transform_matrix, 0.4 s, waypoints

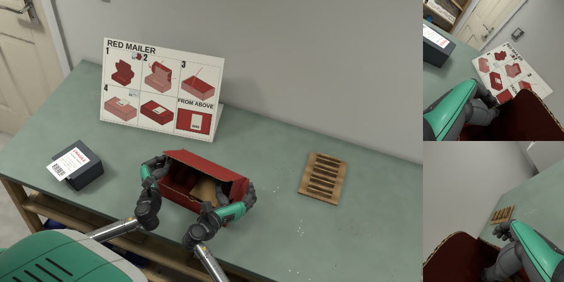R 627 -114 128, 93 32 -16, 30 -95 -11, 78, tips 15 0 125, 21 93 125, 4 93 125, -12 94 121, -28 94 107. L 632 104 132, 94 -31 -16, -30 -95 10, 0, tips 14 -40 125, 21 -52 125, 4 -53 124, -13 -52 122, -28 -50 109. Base. Camera -111 -311 1280, 59 22 -78, 38 -93 3
right matrix: 0.186 0.303 0.935 0.627 -0.050 -0.947 0.317 -0.114 0.981 -0.106 -0.161 0.128; gripper: 0.078; thumb: 0.015 0.000 0.125; index: 0.021 0.093 0.125; middle: 0.004 0.093 0.125; ring: -0.012 0.094 0.121; little: -0.028 0.094 0.107
left matrix: 0.182 -0.301 0.936 0.632 0.047 -0.948 -0.314 0.104 0.982 0.102 -0.158 0.132; gripper: 0.000; thumb: 0.014 -0.040 0.125; index: 0.021 -0.052 0.125; middle: 0.004 -0.053 0.124; ring: -0.013 -0.052 0.122; little: -0.028 -0.050 0.109
base: 0.000 0.000 0.000

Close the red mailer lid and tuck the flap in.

right matrix: 0.186 0.303 0.934 0.627 -0.049 -0.947 0.317 -0.116 0.981 -0.105 -0.162 0.128; index: 0.021 0.094 0.125; middle: 0.004 0.094 0.125; ring: -0.013 0.094 0.121; little: -0.027 0.093 0.108
left matrix: 0.190 -0.301 0.934 0.632 0.053 -0.947 -0.316 0.104 0.980 0.109 -0.164 0.131; thumb: 0.018 -0.079 0.102; index: 0.019 -0.031 0.115; middle: 0.005 -0.044 0.119; ring: -0.012 -0.045 0.119; little: -0.027 -0.051 0.109
base: 0.000 0.000 -0.001
